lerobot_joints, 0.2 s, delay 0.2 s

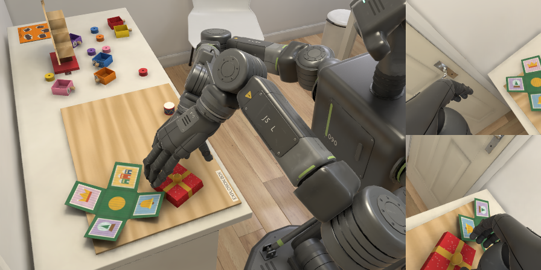R joints 79 60 -64 126 66 -75 39, 454 -189 917, 0 -1 -100, 91 42 -1, 49, tips 15 16 124, 21 80 125, 4 81 125, -12 80 122, -28 83 109. L joints 120 15 -79 91 77 -97 74, 507 -7 1113, 0 0 -100, -100 0 0, 96, tips 15 12 123, 21 -106 124, 4 -106 125, -13 -107 122, -28 -104 102. Torso joints 215. Base. Camera 656 468 1664, -28 -67 -69, -93 37 1
{"right_j1.pos": 78.6, "right_j2.pos": 60.1, "right_j3.pos": -63.5, "right_j4.pos": 126.0, "right_j5.pos": 65.9, "right_j6.pos": -74.9, "right_j7.pos": 38.7, "right_grip.pos": 51, "right_thumb_x.pos": 15.1, "right_thumb_y.pos": 16.4, "right_thumb_z.pos": 124.4, "right_index_x.pos": 20.9, "right_index_y.pos": 80.0, "right_index_z.pos": 125.5, "right_middle_x.pos": 4.1, "right_middle_y.pos": 80.9, "right_middle_z.pos": 125.4, "right_ring_x.pos": -12.4, "right_ring_y.pos": 79.7, "right_ring_z.pos": 121.7, "right_little_x.pos": -27.6, "right_little_y.pos": 82.6, "right_little_z.pos": 109.2, "left_j1.pos": 120.0, "left_j2.pos": 15.5, "left_j3.pos": -79.1, "left_j4.pos": 91.2, "left_j5.pos": 76.7, "left_j6.pos": -97.3, "left_j7.pos": 73.5, "left_grip.pos": 100, "left_thumb_x.pos": 15.1, "left_thumb_y.pos": 12.0, "left_thumb_z.pos": 123.1, "left_index_x.pos": 21.1, "left_index_y.pos": -105.7, "left_index_z.pos": 124.2, "left_middle_x.pos": 4.0, "left_middle_y.pos": -106.2, "left_middle_z.pos": 125.3, "left_ring_x.pos": -12.5, "left_ring_y.pos": -106.9, "left_ring_z.pos": 121.6, "left_little_x.pos": -28.1, "left_little_y.pos": -104.4, "left_little_z.pos": 102.2, "t1.pos": 215.1, "forward.pos": 0.0, "left.pos": 0.0, "turn_left.pos": 0.0}

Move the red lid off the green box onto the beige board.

{"right_j1.pos": 77.9, "right_j2.pos": 60.2, "right_j3.pos": -63.8, "right_j4.pos": 126.0, "right_j5.pos": 65.1, "right_j6.pos": -74.3, "right_j7.pos": 38.8, "right_grip.pos": 41, "right_thumb_x.pos": 15.3, "right_thumb_y.pos": 23.9, "right_thumb_z.pos": 124.1, "right_index_x.pos": 20.9, "right_index_y.pos": 72.1, "right_index_z.pos": 125.3, "right_middle_x.pos": 4.1, "right_middle_y.pos": 75.4, "right_middle_z.pos": 125.2, "right_ring_x.pos": -12.4, "right_ring_y.pos": 76.4, "right_ring_z.pos": 121.7, "right_little_x.pos": -27.5, "right_little_y.pos": 78.6, "right_little_z.pos": 109.3, "left_j1.pos": 119.9, "left_j2.pos": 15.5, "left_j3.pos": -79.1, "left_j4.pos": 91.1, "left_j5.pos": 76.7, "left_j6.pos": -97.2, "left_j7.pos": 73.5, "left_grip.pos": 100, "left_thumb_x.pos": 15.1, "left_thumb_y.pos": 12.0, "left_thumb_z.pos": 123.1, "left_index_x.pos": 21.1, "left_index_y.pos": -105.7, "left_index_z.pos": 124.2, "left_middle_x.pos": 4.0, "left_middle_y.pos": -106.2, "left_middle_z.pos": 125.3, "left_ring_x.pos": -12.5, "left_ring_y.pos": -106.9, "left_ring_z.pos": 121.6, "left_little_x.pos": -28.1, "left_little_y.pos": -104.4, "left_little_z.pos": 102.2, "t1.pos": 215.1, "forward.pos": -0.2, "left.pos": -0.1, "turn_left.pos": 0.0}
